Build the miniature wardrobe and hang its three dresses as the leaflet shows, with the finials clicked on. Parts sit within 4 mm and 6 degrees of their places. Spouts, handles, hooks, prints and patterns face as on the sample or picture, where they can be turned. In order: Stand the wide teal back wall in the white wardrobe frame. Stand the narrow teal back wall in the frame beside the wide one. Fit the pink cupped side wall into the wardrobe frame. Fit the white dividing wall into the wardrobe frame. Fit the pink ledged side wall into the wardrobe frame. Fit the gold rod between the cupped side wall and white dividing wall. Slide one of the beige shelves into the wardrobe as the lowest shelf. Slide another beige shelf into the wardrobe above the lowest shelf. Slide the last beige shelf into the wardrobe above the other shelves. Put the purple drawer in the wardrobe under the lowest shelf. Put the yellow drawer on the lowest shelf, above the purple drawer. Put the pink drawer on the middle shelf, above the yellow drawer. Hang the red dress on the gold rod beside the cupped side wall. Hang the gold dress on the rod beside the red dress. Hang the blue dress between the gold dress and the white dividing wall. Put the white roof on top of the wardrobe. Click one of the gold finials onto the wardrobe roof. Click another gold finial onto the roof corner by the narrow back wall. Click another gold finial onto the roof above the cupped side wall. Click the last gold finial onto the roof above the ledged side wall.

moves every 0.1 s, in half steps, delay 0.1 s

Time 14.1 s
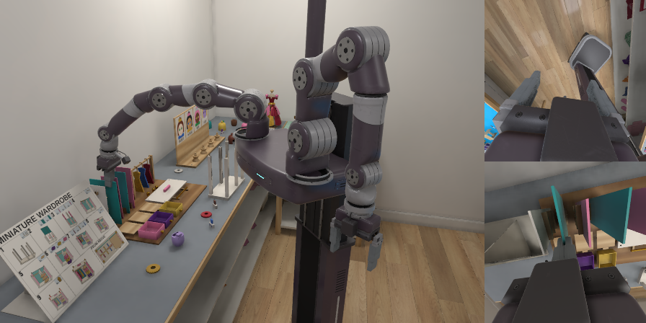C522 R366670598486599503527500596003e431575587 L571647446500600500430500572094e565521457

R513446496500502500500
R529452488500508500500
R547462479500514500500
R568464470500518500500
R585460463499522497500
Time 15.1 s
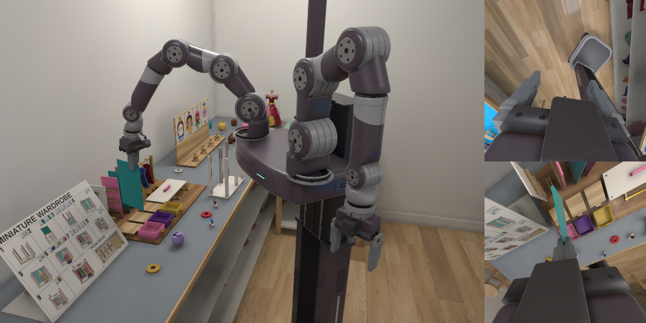C522 R398646587488599508557500582003e448536579 L571647446500600500431500572094e565521456

R593446521499532497500
R589444537501532498500
R583444548501534498500
R579446557501534498500
R572446565501532498500
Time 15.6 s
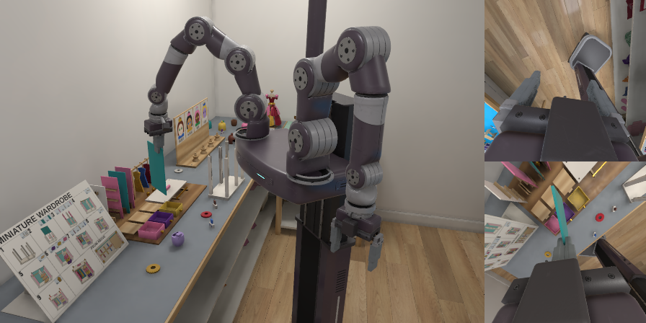C522 R422630595491599511579500561003e467519581 L571647446500600500430500572094e565521456

R569446572501530498500
R567448575501532498500
R564450576501532498500
R562452580501532498500
R560456583501532498500
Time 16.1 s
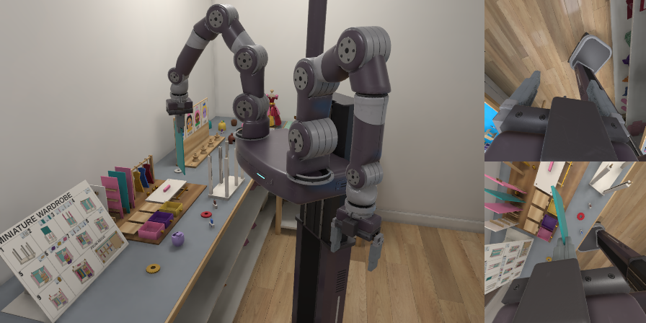C522 R440616615494599513593501536003e486510585 L571647446500600500430500572094e565521456

R559460585501532498500
R556466588501534498500
R554472591504534497500
R550484598504536497500
R547496601501538498500
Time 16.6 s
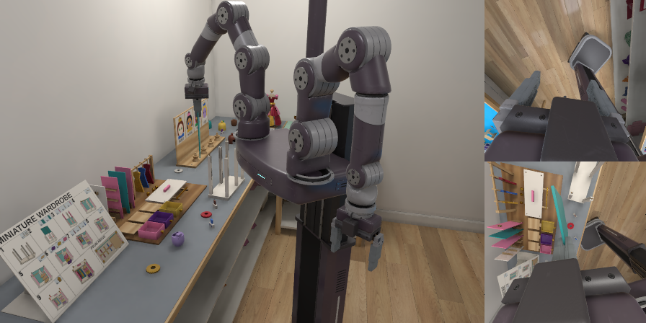C522 R456607639499599514600501505003e494507590 L571647446500600500430500572094e565521456

R539510602503536499500
R533520596503534499500
R526520581503530499500
R519518564503524499500
R513512545503518499500
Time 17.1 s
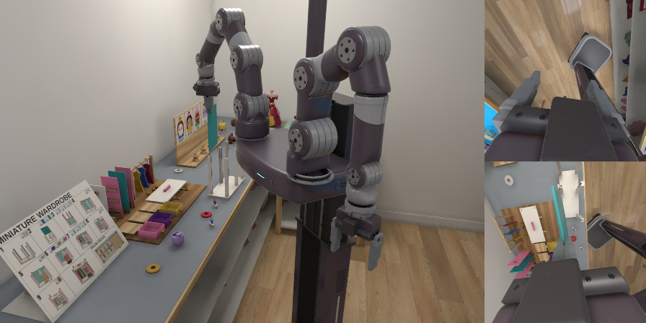C522 R465611664504599513597500474003e491513605 L571647446500600500430500572094e565521456

R509506527502510501500
R503502515502506501500
R501502507
hold
hold
